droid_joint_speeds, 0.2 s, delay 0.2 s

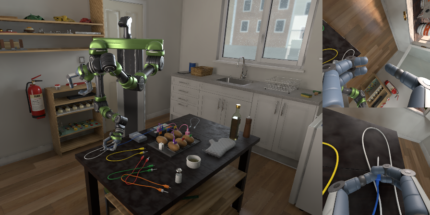R joints -40 -10 103 -32 -63 154, 454 -112 767, 38 -65 -66, -61 -71 35, 0, tips 0 -7 126, 12 -1 127, -12 13 130. L joints -18 71 54 65 -85 131, 717 -170 1260, -3 -54 -84, 4 -84 54, 34, tips 0 26 129, 12 -25 130, -12 -25 130. Torso joints 593. Base. Camera 1802 280 1549, -95 0 -32, -1 100 2

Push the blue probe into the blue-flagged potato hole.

[0.00, 0.00, 0.00, 0.00, 0.00, 0.00, 1.00, 0.000, -0.032, 0.033, 0.000, 0.026, 0.023, 0.000, 0.027, 0.022, 0.00, 0.00, 0.00, 0.00, 0.00, 0.00, 0.73, 0.000, 0.000, 0.000, 0.000, 0.000, 0.000, 0.000, 0.000, 0.000, 0.000, 0.000, 0.000, 0.00]
